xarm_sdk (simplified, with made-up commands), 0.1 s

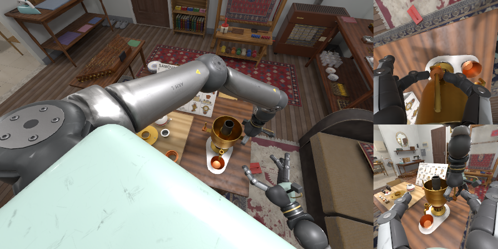R 409 -95 309, 58 81 -9, 81 -58 1, 103, tips 0 -61 145, 23 102 130, 0 60 147, -23 102 129. L 577 -14 164, 0 0 -100, -100 1 0, 24, tips 0 23 129, 23 -86 141, 0 -18 131, -23 -86 141. Base. Head 35 58. Camera 108 35 870, 43 31 -85, 57 -82 0
right.set_servo_cartesian([409.1, -95.4, 309.4, 176.2, -85.1, 58.3])
right.set_gripper_position(696)
right.move_thumb(0.0, -61.3, 145.4)
right.move_index(23.0, 102.3, 129.5)
right.move_middle(0.0, 59.7, 146.6)
right.move_ring(-23.0, 102.4, 129.2)
left.set_servo_cartesian([576.7, -14.4, 164.4, 180.0, 0.0, -90.6])
left.set_gripper_position(164)
left.move_thumb(0.0, 23.5, 129.5)
left.move_index(23.0, -86.1, 141.1)
left.move_middle(0.0, -18.5, 131.3)
left.move_ring(-23.0, -86.4, 141.0)
base.move(0.0, 0.0, 0.0)
head.move(35.0, 58.0)

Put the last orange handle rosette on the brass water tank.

right.set_servo_cartesian([409.4, -95.3, 309.3, 176.1, -85.1, 58.4])
right.set_gripper_position(700)
right.move_thumb(0.0, -61.4, 145.3)
right.move_index(23.0, 101.5, 129.8)
right.move_middle(0.0, 59.6, 146.4)
right.move_ring(-23.0, 103.2, 128.7)
left.set_servo_cartesian([576.7, -14.4, 170.1, 180.0, -0.1, -90.4])
left.set_gripper_position(242)
left.move_thumb(0.0, 30.5, 129.5)
left.move_index(23.0, -90.1, 139.1)
left.move_middle(0.0, -26.5, 131.3)
left.move_ring(-23.0, -90.4, 139.0)
base.move(0.0, -0.1, 0.0)
